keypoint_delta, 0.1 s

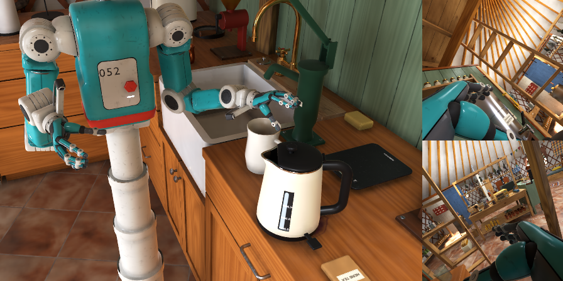R -203 380 566, 97 17 -17, -18 3 -98, 63, tips 10 -8 81, 14 69 82, 3 70 83, -8 70 80, -19 69 68. L 165 433 755, 62 41 -67, -29 91 30, 63, tips 10 8 81, 14 -69 82, 3 -70 83, -8 -70 80, -19 -69 68. Camera 721, 0 55 84, 100 0 0

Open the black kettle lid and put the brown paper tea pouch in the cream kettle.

R500500500500500500500500500 L506518490503497502501497501
